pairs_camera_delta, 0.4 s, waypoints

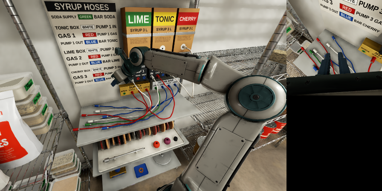R -144 -65 614, -61 38 70, 51 -49 71, 18. Base. Head -23 34. Camera 531, 0 -83 -56

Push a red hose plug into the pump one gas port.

position x=-128 y=+30 z=-12 rotation rx=-0.2 ry=-16.0 rz=-10.6 | base forward=+0 left=+0 turn_left=+0.0
